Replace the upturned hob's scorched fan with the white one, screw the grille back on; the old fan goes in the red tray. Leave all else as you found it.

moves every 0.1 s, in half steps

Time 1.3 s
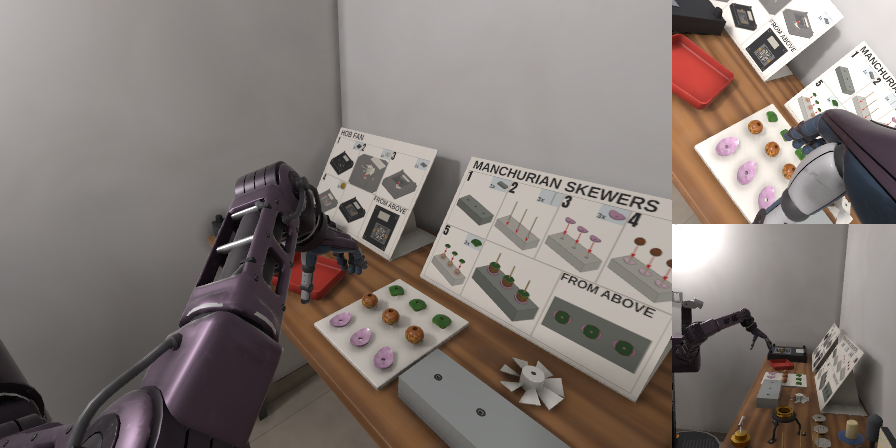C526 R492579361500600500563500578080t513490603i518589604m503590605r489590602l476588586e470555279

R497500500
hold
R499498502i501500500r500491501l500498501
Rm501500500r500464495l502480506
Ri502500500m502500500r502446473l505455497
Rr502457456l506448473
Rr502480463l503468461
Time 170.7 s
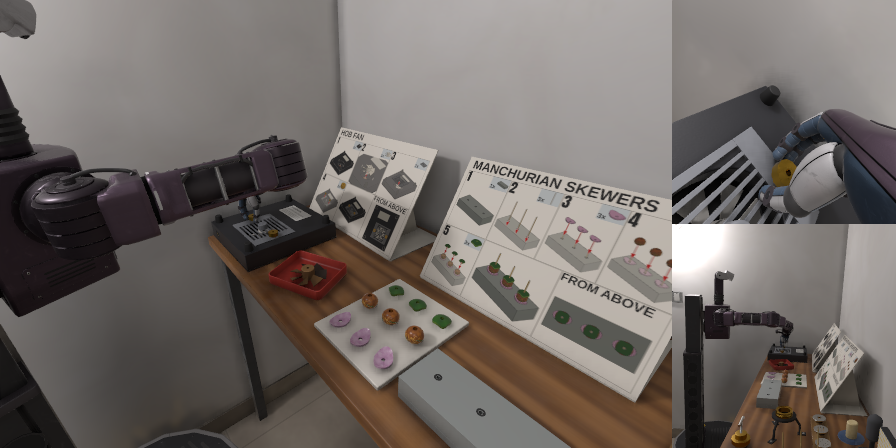C526 R433606482500600500423500564029t514520605i520559605m506564606r492534556l482533550e471546408

R525502524m499494499
R530500520m500494498
R514500520m500497499
R481500526i499492500m500501500e477494527
R462500520i499493500
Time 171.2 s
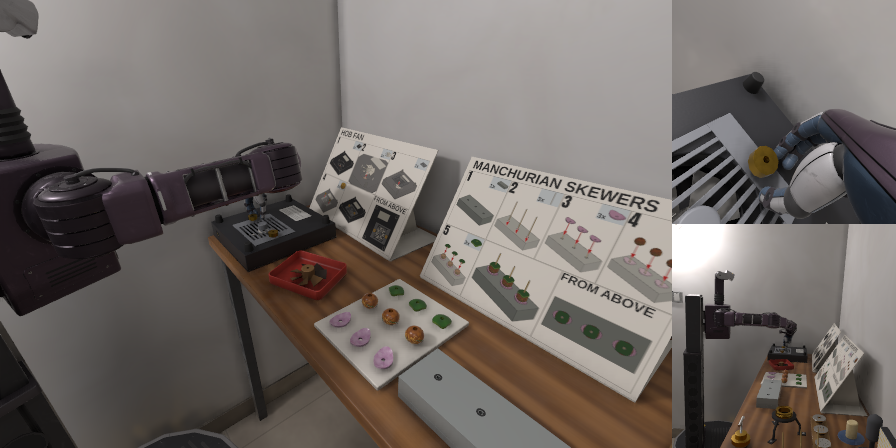C526 R435606488500600500423500564027t513519605i520559606m505559605r492534556l482533550e468548412

R467498501i500498500
R479498482i500501500
R481498476
R477500478t504503500
R477500478t506505500
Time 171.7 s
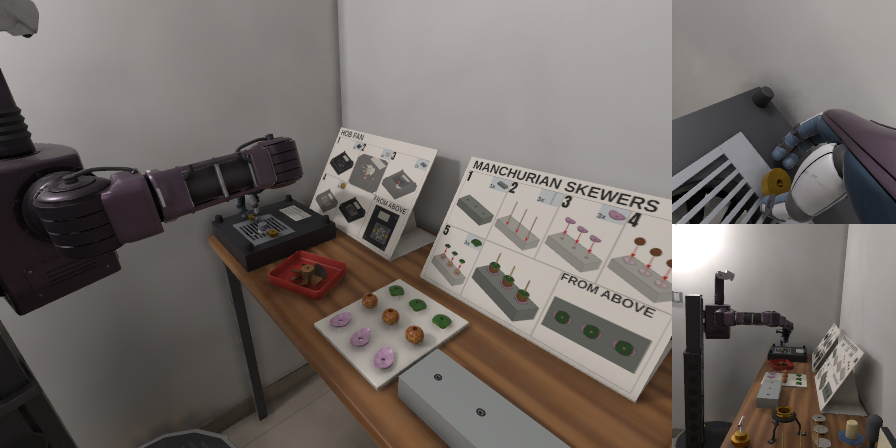C526 R430606484500600500423500564033t510514605i520559606m505560605r492534556l482533550e468546411

R490498487t506507499
R516498500t504507499
R525500508
Rt500503500
R502500501t499502500
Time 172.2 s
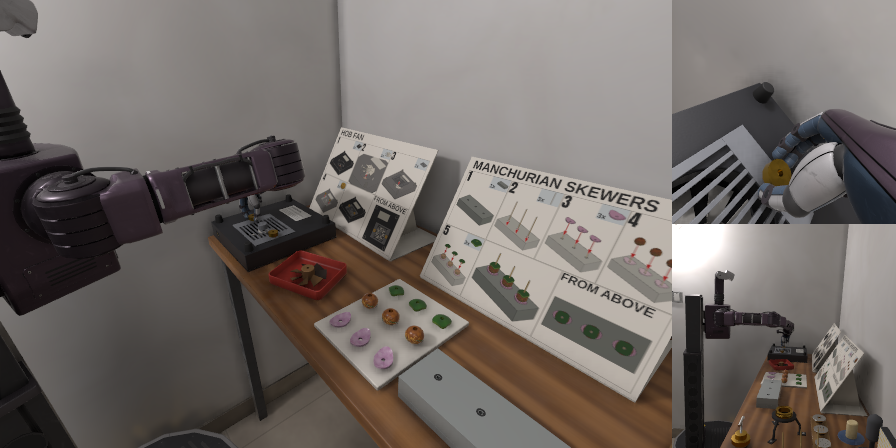C526 R433606484500600500423500564026t516521604i520559606m505560605r492534556l482533550e469546410

Rt498501500
hold
R497498503t498500500
R501498517t498500500
R505500528t498499500
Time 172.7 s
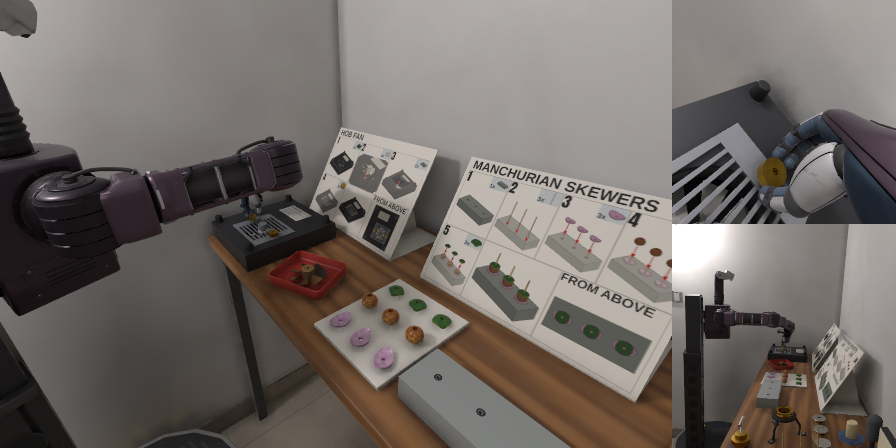C526 R433606487500600500423500564027t513519605i520559606m505560605r492534556l482533550e468547411

R494500516t498500500
R483500496
R477498483
R476498482
R472498484t505504499
